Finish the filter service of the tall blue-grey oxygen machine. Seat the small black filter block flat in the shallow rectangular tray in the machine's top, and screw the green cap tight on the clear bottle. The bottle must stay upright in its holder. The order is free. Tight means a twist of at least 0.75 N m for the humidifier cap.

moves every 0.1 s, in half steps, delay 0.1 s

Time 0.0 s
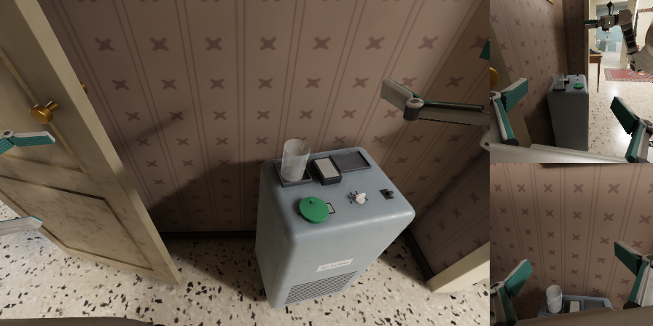C546 R565536333474507596593477527144e590608235 L416575317596507526523527406144e302615250

hold
R499510503 L501510502e496500500
R499530507497500499500e506512485 L499530503497500499500e485508502
R500554512496500500500e507528480 L499556507493500499500e472514504
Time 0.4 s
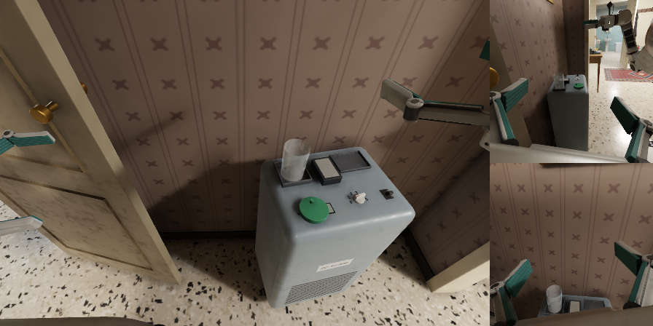C546 R565537333474507596593476527144e590608235 L416575317596507526523527406144e301615250

R501570511496500500500e506542478 L498594513486500499500e472532499
R500568504e501554486 L500622516479500500500e482552496
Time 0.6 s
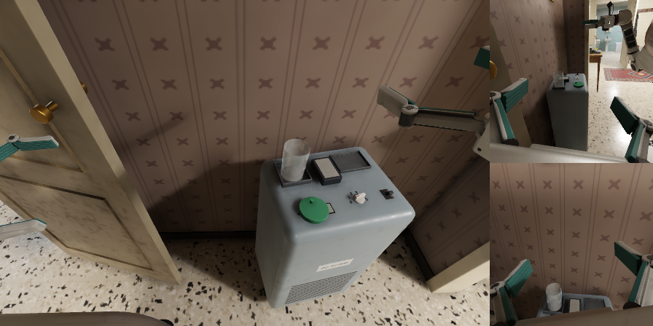C546 R565541334474508596593477527144e590610233 L416579318596508526523525406144e300616250

R501556497e500554491 L500630516477500499500e492566493
R500534491504500500500e503546496 L500608512481500499500e496562497
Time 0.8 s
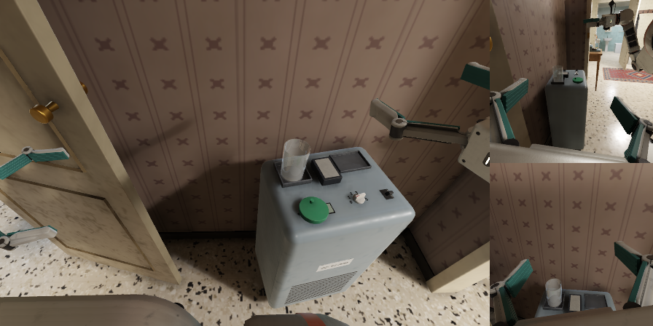C546 R565547335474510596593477528144e591614231 L416588319596509525523520405144e298619250

R499510489e503528496 L499566507488500500500e497540499
R499496489504500500500e503512496
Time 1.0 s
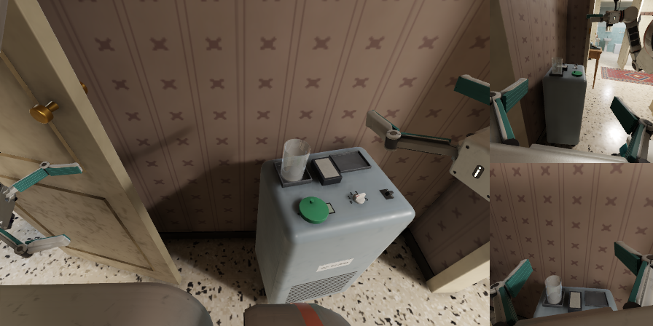C546 R566551334474509596593477527144e591618231 L416598320596510524523514404144e297625250

hold
hold
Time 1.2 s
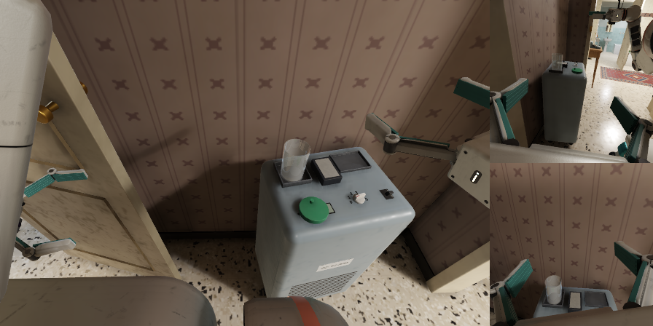C546 R565550333474508596593477527144e591619231 L416601321596510524523512403144e297627250

hold
hold
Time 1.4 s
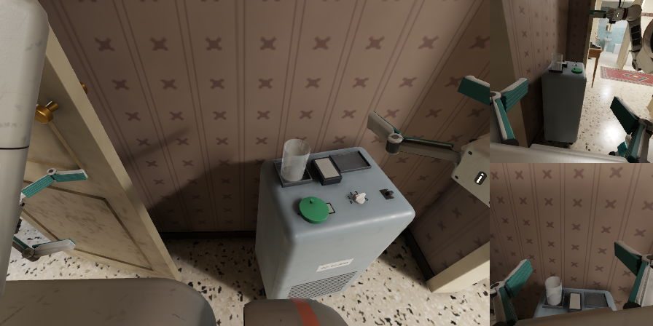C546 R565550333474507596593476527144e591619231 L416602320596511524523512403144e297627250

hold
R500528516491500500483
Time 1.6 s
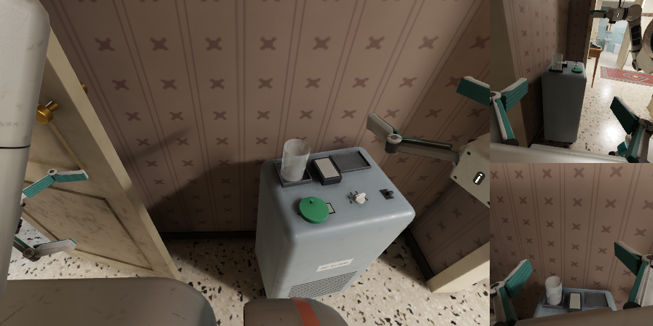C546 R565550333474507596593476527144e591619231 L416602320596511524523512403144e297627250

R497556531480502502466
R496590550467502502500
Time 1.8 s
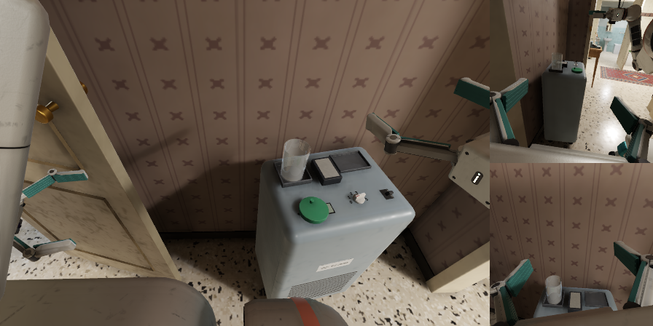C546 R565552334474509596593477527135e591619230 L416602320596511524523512403144e297627250

R495610560458504503469
R496622566453506501500
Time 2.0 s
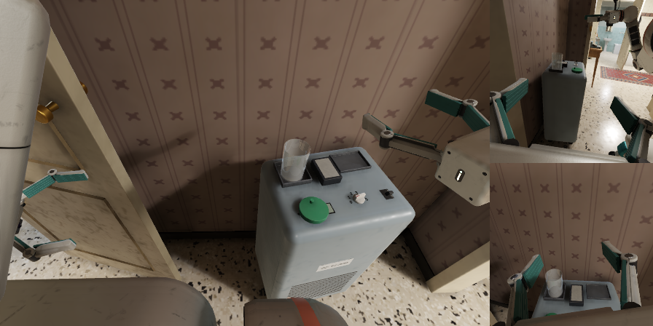C546 R565559338474518595594480529106e592618230 L416602320596511524523512403144e297627250

R494628567450508501479
R494630567450510501500
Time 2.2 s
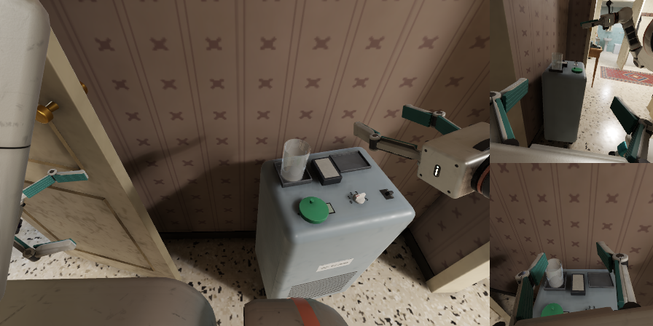C546 R565569344476530592594485530089e594614229 L416602320596511524523512403144e297627250

R494630567450510501492
R494630567450512501500
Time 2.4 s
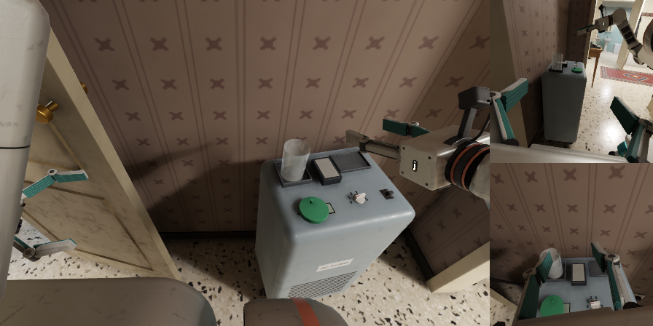C546 R564576348477539589595488530076e597608230 L416602320596511524523512403144e297627250

R494628567452512500500
R496626566452512500500
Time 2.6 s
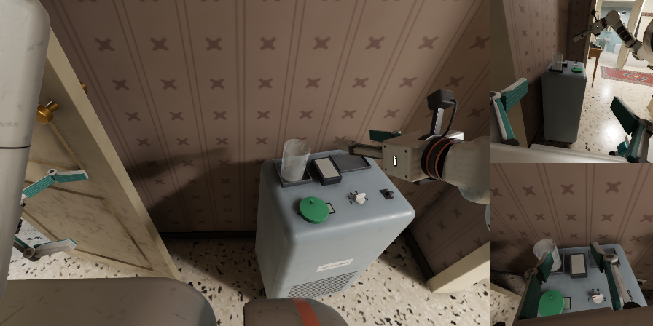C546 R563589355480554582596494528072e600601233 L416602320596511524523512403144e297627250

R496618562455512498500
R498604554460512497500
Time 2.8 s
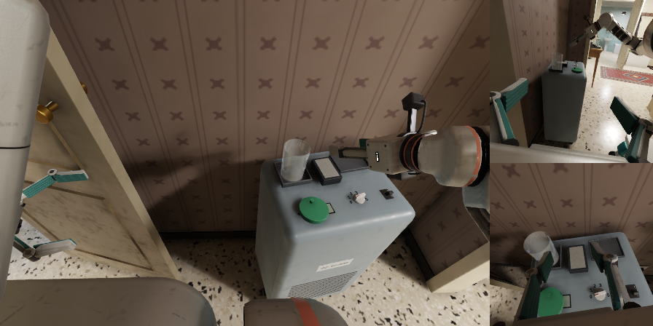C546 R563600360482564574597497526072e603593238 L416602320596511524523512403144e297627250

R499584544469510497500
R499554528478508498500
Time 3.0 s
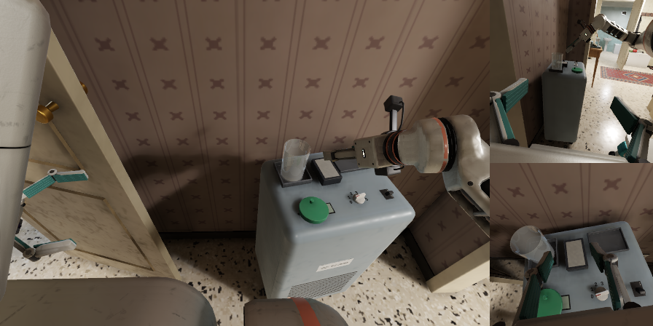C546 R563608365485573567597499523072e605584244 L416602320596511524523512403144e297627250

hold
R500510504
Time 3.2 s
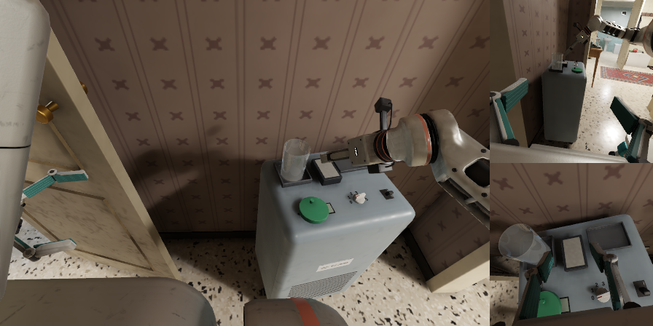C546 R563612367487577563598500521072e605577249 L416602320596511524523512403144e297627250

R501502502500500500500
hold
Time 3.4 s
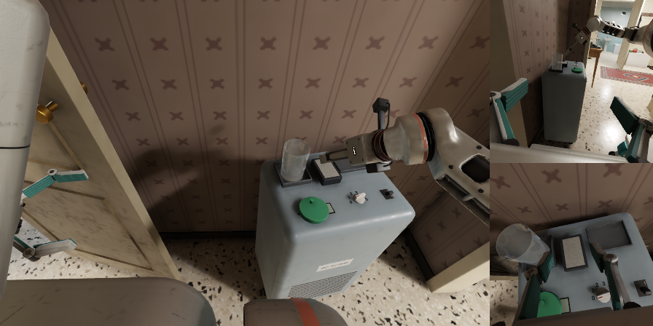C546 R563613367487577562598500520072e605575250 L416602320596511524523512403144e297627250

hold
R496526509
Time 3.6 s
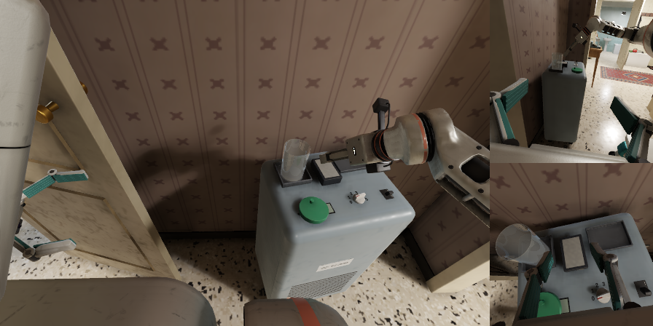C546 R563613367487577562598500520072e605575250 L416602320596511524523512403144e297627250

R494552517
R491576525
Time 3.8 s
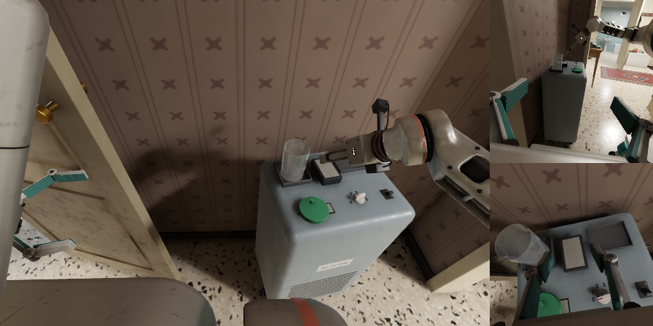C546 R563614368487577563598500520072e605575250 L416602320596511524523512403144e297627250

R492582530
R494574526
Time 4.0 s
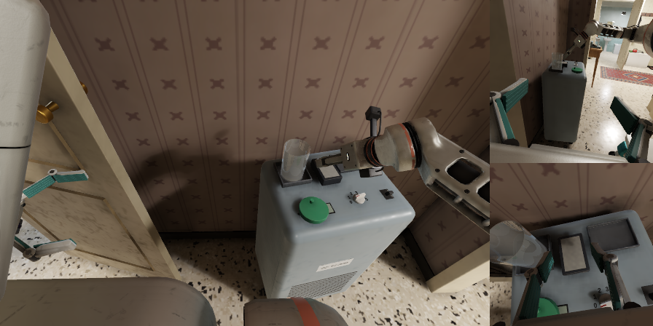C546 R562619370487577562598500520072e605573252 L416602320596511524523512403144e297627250

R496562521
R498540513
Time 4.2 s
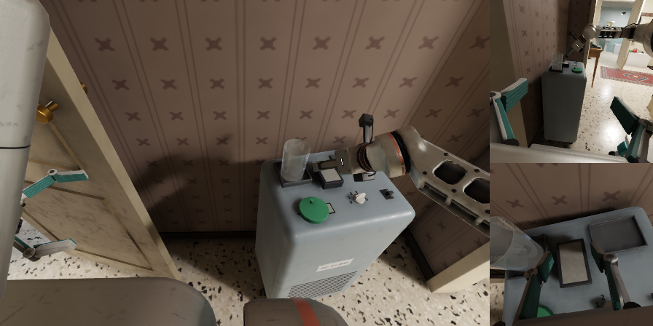C546 R561627372487577562598500520072e605570254 L416602320596511524523512403144e297627250

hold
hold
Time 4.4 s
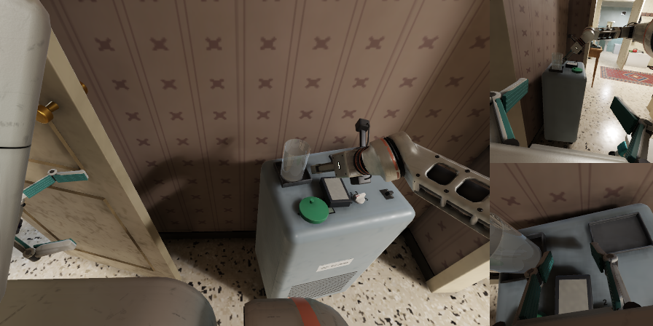C546 R561631373487577562598500520072e604568256 L416602320596511524523512403144e297627250

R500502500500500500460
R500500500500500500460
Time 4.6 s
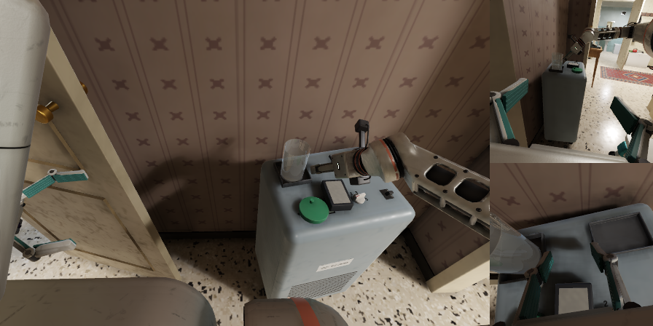C546 R561631374487577563598500520072e604568257 L416602320596511524523512403144e297627250

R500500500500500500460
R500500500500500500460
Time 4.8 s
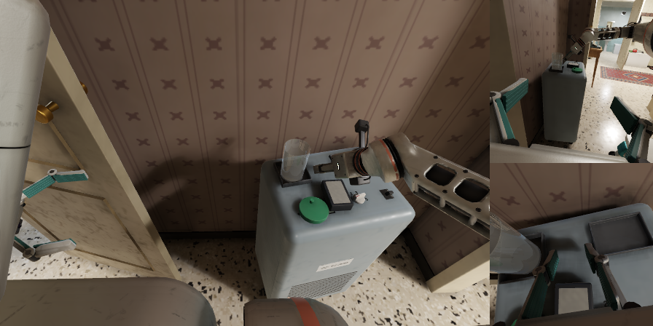C546 R561631374487577562598500520038e604568257 L416602320596511524523512403144e297627250

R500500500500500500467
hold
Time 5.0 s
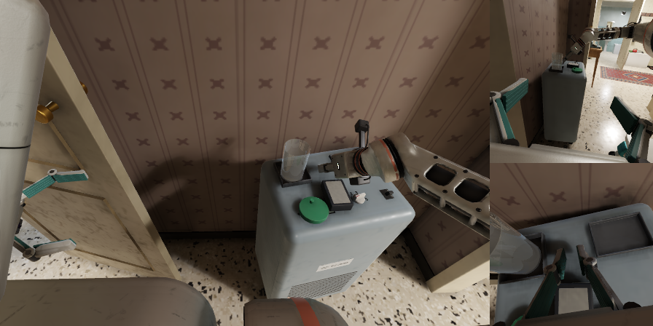C546 R561631374487577563598500520023e604568257 L416602320596511524523512403144e297627250

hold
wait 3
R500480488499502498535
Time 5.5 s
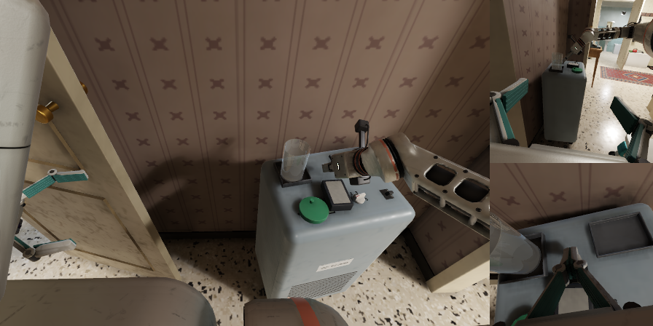C546 R561631374487577563598500520000e604568257 L416602320596511524523512403144e297627250

R501460474497506499540
R503438452497510499540
